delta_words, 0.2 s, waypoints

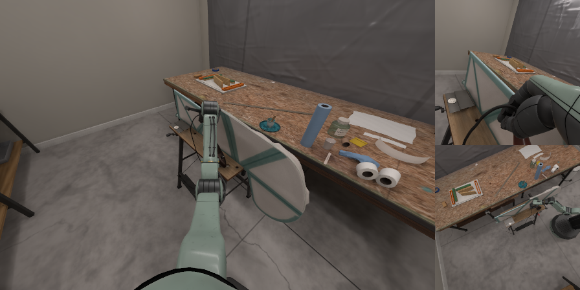R -96 466 776, -31 90 30, 21 -25 95, 0, tips 19 56 147, 30 63 151, 5 61 148, -16 58 146. Base. Head -31 40. Camera 1451, 0 65 76, 100 0 0

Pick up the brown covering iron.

R left 12 down 15 away 12 tipaway 1 cw 1 tipleft 1t505530485i495478490m501495498r500500500 B500500500 E500500
